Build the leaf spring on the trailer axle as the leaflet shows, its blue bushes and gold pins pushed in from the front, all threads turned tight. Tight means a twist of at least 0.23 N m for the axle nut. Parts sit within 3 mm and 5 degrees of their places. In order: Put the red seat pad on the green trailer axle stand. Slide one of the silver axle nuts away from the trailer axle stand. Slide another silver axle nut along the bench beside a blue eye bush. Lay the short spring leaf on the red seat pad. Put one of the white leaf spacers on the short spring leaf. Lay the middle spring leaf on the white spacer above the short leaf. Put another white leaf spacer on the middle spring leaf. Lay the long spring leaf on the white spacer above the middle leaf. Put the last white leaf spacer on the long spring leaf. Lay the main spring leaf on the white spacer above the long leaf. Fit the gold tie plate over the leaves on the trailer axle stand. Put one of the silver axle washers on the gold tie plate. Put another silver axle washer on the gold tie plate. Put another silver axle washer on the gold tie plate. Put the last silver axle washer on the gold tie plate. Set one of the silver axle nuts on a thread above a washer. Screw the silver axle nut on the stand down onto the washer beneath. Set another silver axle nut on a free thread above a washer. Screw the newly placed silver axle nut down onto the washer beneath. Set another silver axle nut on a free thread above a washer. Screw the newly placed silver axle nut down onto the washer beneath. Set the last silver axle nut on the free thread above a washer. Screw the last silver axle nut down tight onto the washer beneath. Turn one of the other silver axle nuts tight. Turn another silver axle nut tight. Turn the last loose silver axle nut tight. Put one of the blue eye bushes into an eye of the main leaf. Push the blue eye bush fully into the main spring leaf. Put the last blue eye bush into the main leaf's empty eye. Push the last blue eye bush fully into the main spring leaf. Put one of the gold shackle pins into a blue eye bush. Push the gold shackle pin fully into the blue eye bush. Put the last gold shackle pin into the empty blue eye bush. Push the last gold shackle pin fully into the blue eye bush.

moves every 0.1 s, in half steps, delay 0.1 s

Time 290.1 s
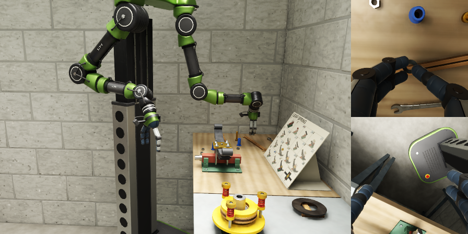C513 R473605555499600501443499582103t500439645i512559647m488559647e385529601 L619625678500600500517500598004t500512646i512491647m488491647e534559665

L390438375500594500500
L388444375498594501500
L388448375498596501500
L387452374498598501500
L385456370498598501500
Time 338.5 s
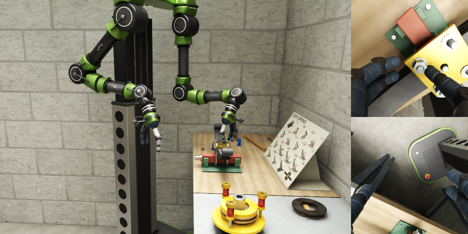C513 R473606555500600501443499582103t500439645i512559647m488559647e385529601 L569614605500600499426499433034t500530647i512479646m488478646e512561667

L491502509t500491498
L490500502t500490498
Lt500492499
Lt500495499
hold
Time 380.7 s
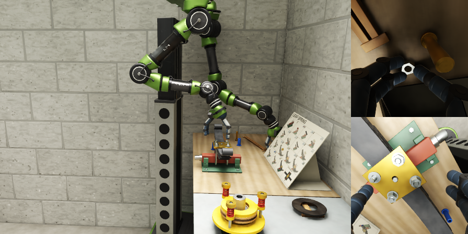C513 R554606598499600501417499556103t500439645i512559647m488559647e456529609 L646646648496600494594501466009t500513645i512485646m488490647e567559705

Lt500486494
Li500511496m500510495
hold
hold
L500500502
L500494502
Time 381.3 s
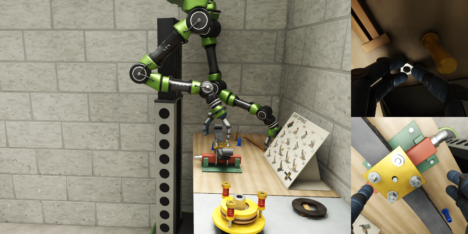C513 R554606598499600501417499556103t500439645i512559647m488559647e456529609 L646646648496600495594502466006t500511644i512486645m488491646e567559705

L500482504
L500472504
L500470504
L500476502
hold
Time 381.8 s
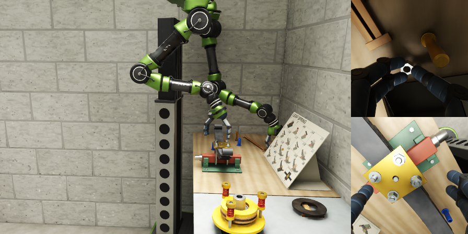C513 R554606598499600501417499556103t500439645i512559647m488559647e456529609 L646643648496600494594502466006t500511644i512486645m488491646e566560706

L500492500
hold
hold
L498500502
hold
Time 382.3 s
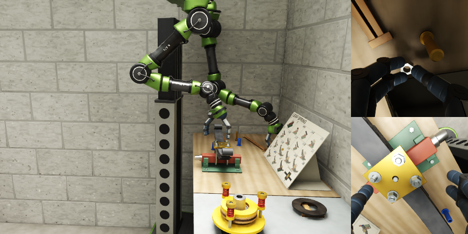C513 R554606598499600501417499556103t500439645i512559647m488559647e456529609 L646641648496600494594502466006t500511644i512486645m488491646e565560706

L498492502
L500480502
L498458508498498500500
L497430522496492502500
L493410549492482504500
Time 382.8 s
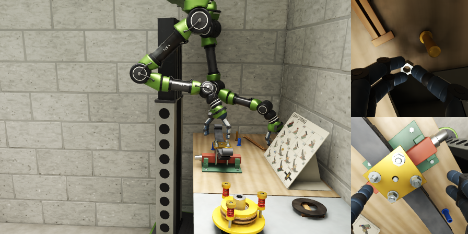C513 R554606598499600501417499556103t500439645i512559647m488559647e456529609 L646637649496600494594502466006t500511644i512486645m488491646e565560707

L485400579489468509500
L475400608485456513500
L470402626481448517500
L468404632481444517500
L468408632481444517500
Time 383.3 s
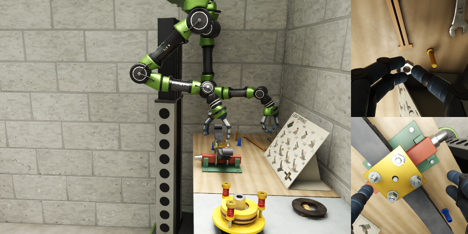C513 R554606598499600501417499556103t500439645i512559647m488559647e456529609 L642616667492598482599507492006t500511644i512486645m488491646e553561715

L471420614483452515500
L477440588487464513500
L487462555493476508500
hold
L499494510
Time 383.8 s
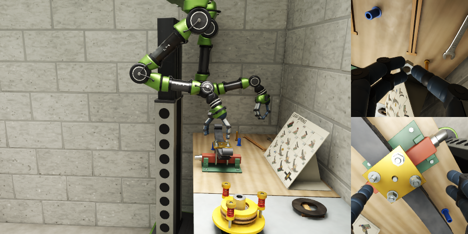C513 R554605598499600501417499556103t500439645i512559647m488559647e456529609 L637602686490594469597516519006t500511644i512486645m488491646e542560717

hold
hold
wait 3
L500500498
hold
hold
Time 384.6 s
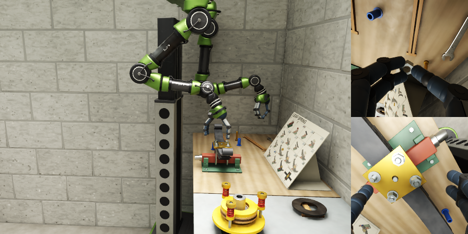C513 R554606598499600501417499556103t500439645i512559647m488559647e456529609 L637602687490595469597517520006t500511644i512486645m488491646e542560717

hold
B499499500
B497495500
B493488500
B489480500
B484471500
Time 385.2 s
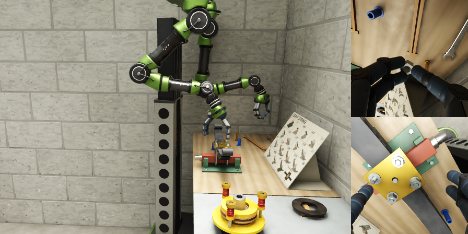C513 R553605597499600500417499556103t500439645i512559647m488559647e455529607 L636603686490594469596517520006t500511644i512486645m488491646e541560716

B479463500
B475456501
B472451501
B469446501
B466442500
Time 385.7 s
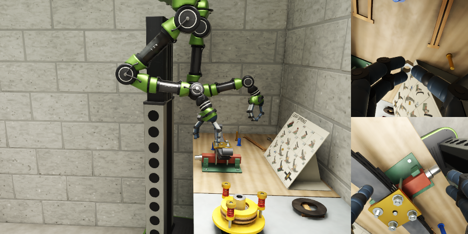C513 R537606580499600501417499556103t500439645i512559647m488559647e440528591 L621602669490594469596517520006t500511644i512486645m488491646e526560699

B465439500
B464437501
B464436501
B464437501
B465439500
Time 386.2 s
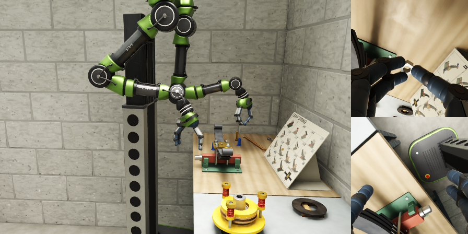C513 R513606554499600501417499555103t500439645i512559647m488559647e415529564 L596602643490594469596517521006t500511644i512486645m488491646e501560673

B467442501
B470447500
B473452500
B476458500
B480465501
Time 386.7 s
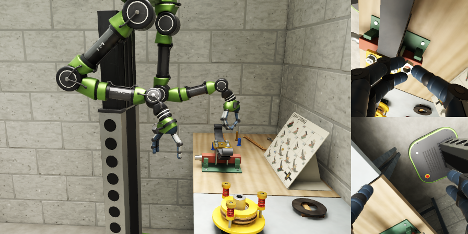C513 R490606529499600501417499555103t500439645i512559647m488559647e393529540 L573602618491595469596516521006t500511644i512486645m488491646e478560649

B484473501
B489481500
B494490500
B498495500
B497492500
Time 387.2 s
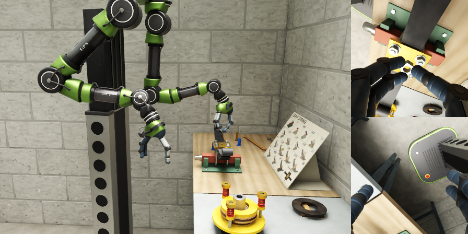C513 R480606518500600501417499555103t500439645i512559647m488559647e383529528 L563602607491595469596516521006t500511644i512486645m488491646e468560638

Lt500489495i500512496m500511495 B494483500
B489472500
B486462500
B483454500
B480447500
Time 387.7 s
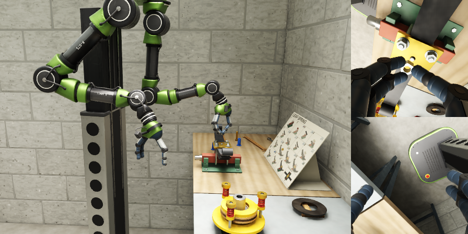C513 R476605511499600500417499555103t500439645i512559647m488559647e377529520 L558603600490594468596517521006t500511644i512486646m488491646e462560629

B478442500
B476438500
B476435500
B475434500
B475434500
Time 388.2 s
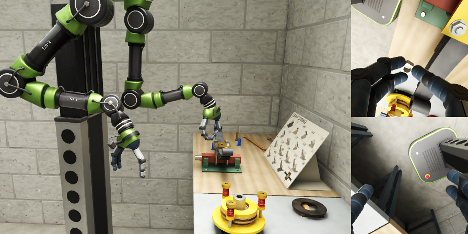C513 R457606483499600501417499555103t500439645i512559647m488559647e359529493 L540602572490594469596517521006t500511644i512486646m488491646e445560602

B476435500
B477438500
B479442500
B480449500
B483456500
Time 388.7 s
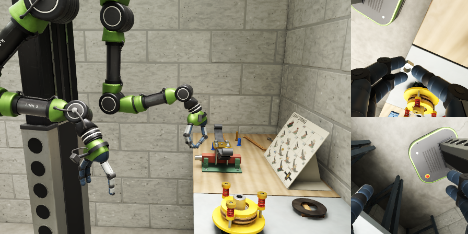C513 R437606453499600501417499555103t500439645i512559647m488559647e340529464 L520602542491595469596516521006t500511644i512486646m488491646e425560573

B486464500
B490472499
B494482499
hold
hold
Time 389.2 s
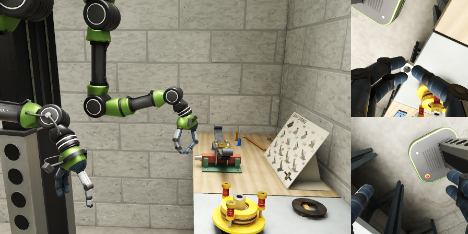C513 R427606438500600501417499555103t500439645i512559647m488559647e330529448 L510602527491595469596516521006t500511644i512486646m488491646e415560557

hold
hold
hold
hold
hold
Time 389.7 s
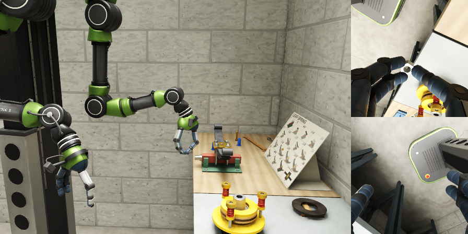C513 R428605439499600501417499555103t500439645i512559647m488559647e330529448 L511602528490594469596517521006t500511644i512486646m488491646e415560557

hold
hold
hold
L511500515500488502500
L526500531502472502500
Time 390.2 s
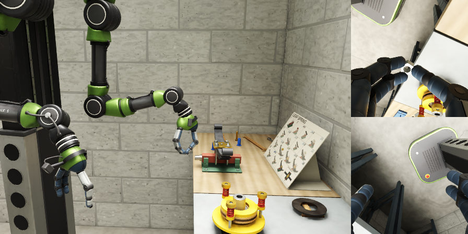C513 R427606438499600501417499555103t500439645i512559647m488559647e330529448 L510602527490595469596517521006t500511644i512486646m488491646e415560557

L551500557506446506500
L575500582508422508500
L592500603511402511500
L603500614511392511500
L607500620511386511500
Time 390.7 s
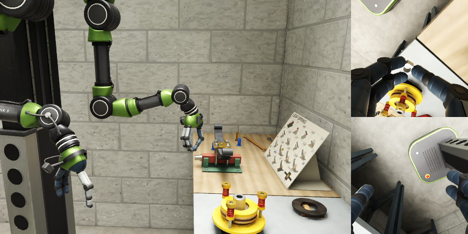C513 R427606438499600501417499555103t500439645i512559647m488559647e330529448 L521602539498595470580519557006t500511644i512486646m488491646e424561555

L609498622513386511500
L607498620513384511500
L607498620513386513500
L607498620513384513500
L607498618513388513500
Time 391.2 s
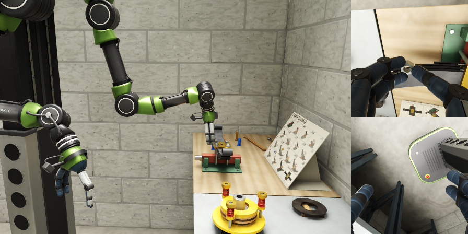C513 R427606438499600501417499555103t500439645i512559647m488559647e330529448 L544603564511598481510518598006t500511644i512486646m488491645e451557556

L600498609513394511500
L588496597511408509500
L562496573508430508500
L539496548506454506500
L515498523504476502500
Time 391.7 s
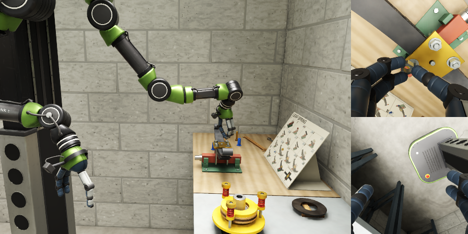C513 R428606438499600501417499555103t500439645i512559647m488559647e330529448 L565603587510599497441509581006t500511644i512486646m488491645e483541563

L505496510502490500500
hold
hold
hold
hold
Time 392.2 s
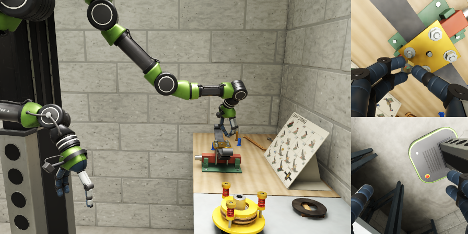C513 R427606438499600501417499555103t500439645i512559647m488559647e329528448 L567602590510600499433507574006t500511644i512486646m488491645e488536565

L498512498
L498524498
L496540498
L496546498
L498540498
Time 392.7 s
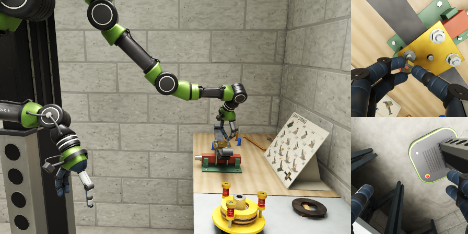C513 R428606438499600501417499555103t500439645i512559647m488559647e329529448 L567607590509600499433507574006t500511644i512486646m488491645e489536565

L498526498
L498512500
hold
hold
hold
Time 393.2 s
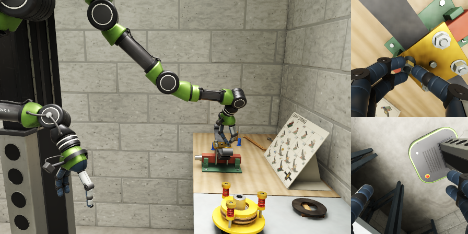C513 R428606438499600501417499555103t500439645i512559647m488559647e329529448 L567612590510600499433507574006t500511644i512486646m488491645e490535565

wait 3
L496496498
Lt500489496i500512495
hold
L498498500
hold
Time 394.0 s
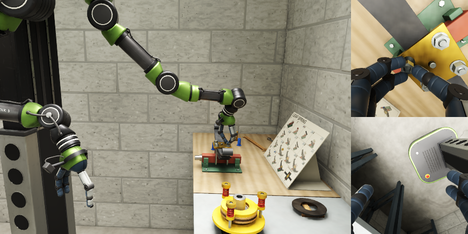C513 R428606438499600501417499555103t500439645i512559647m488559647e329529448 L566612590509600499433507574006t500512644i512487645m488491645e490535565

hold
L498502500
L498504500500502500500
L498504500500520500500
L498502500500542500500t500488495m500509496
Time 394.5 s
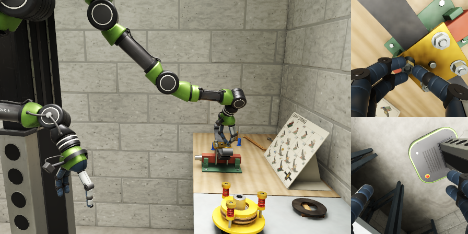C513 R428606438499600501417499555103t500439645i512559647m488559647e329529448 L567612590510600499433507574005t500512645i512487645m488492645e490535565

L500502500500570500500
L502500502500592500500
L502500500500606500500
L502500500500612498500
L502500500500612498500
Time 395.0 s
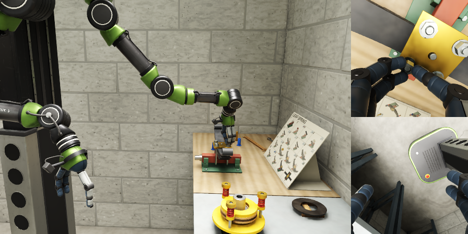C513 R427606438499600501417499555103t500439645i512559647m488559647e329529448 L567613590507600494476507597005t500512644i512487645m488492645e483541564

L502500500500608498500
L502500500502592498500
L502498498502572498500
L500498500502544498500
hold
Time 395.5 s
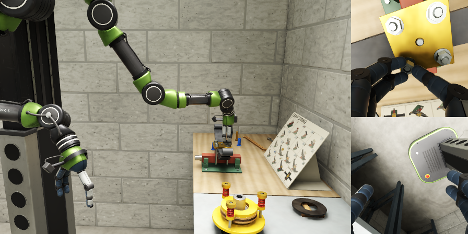C513 R427606438499600501417499555103t500439645i512559647m488559647e330529448 L568613590502600491546507588005t500511644i512487645m488492645e474547564

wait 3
Lt500494498i500506498m500505498
Lt500501500i500501500m500501500
Lt500502500i500499500m500499500
Lt500503500i500498500m500498500
L498500500t500503500i500497500m500496500
Lt500507500i500493500m500490500
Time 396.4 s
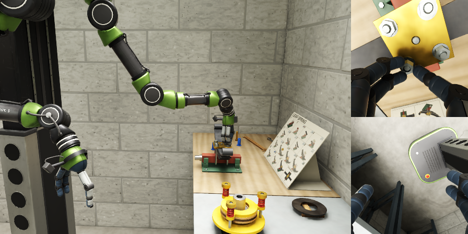C513 R428606438499600501417499555103t500439645i512559647m488559647e330529448 L568613590502600491554506584009t500514645i512485646m488490646e473548564

Lt500507500i500491500m500488500
Li500492500m500489500
Lt500503501i500498501m500496501
Lt500502501i500502501
L497498488504500502500
